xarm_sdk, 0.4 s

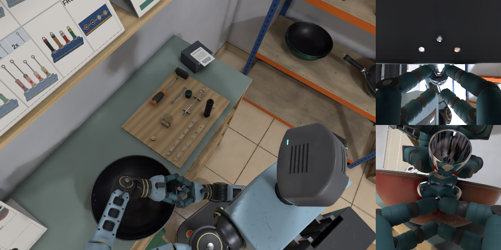R 286 181 51, 47 83 32, 83 -53 15, 0, tips 19 -7 109, 19 8 109, -19 6 110, -19 -7 114. L 262 147 120, -44 -79 -42, 87 -49 1, 16, tips 19 17 132, 19 -16 131, -19 -11 131, -19 11 131. Base. Camera 105 348 1090, 32 -34 -88, -60 -80 9
right.set_servo_cartesian([286.1, 181.1, 51.5, 25.8, -69.5, -146.7])
right.set_gripper_position(0)
right.move_thumb(18.6, -7.5, 109.4)
right.move_index(18.6, 7.6, 109.2)
right.move_middle(-18.6, 5.8, 110.3)
right.move_ring(-18.6, -6.7, 113.8)
left.set_servo_cartesian([262.1, 146.6, 120.2, 178.6, 65.4, 59.3])
left.set_gripper_position(125)
left.move_thumb(18.6, 16.6, 131.6)
left.move_index(18.6, -15.9, 131.4)
left.move_middle(-18.6, -11.4, 130.8)
left.move_ring(-18.6, 10.8, 131.2)
base.move(0.0, 0.0, 0.0)

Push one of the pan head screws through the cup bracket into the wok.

right.set_servo_cartesian([286.3, 181.7, 51.5, 25.8, -69.5, -146.8])
right.move_thumb(18.6, -3.7, 106.8)
right.move_index(18.6, 1.9, 105.1)
right.move_middle(-18.6, 3.9, 109.5)
right.move_ring(-18.6, -4.4, 112.7)
left.set_servo_cartesian([262.4, 146.9, 120.4, 178.6, 65.4, 59.3])
left.set_gripper_position(429)
left.move_thumb(18.5, 40.6, 129.0)
left.move_index(18.6, -32.5, 130.4)
left.move_middle(-18.6, -11.3, 130.8)
base.move(0.0, -0.1, 0.0)
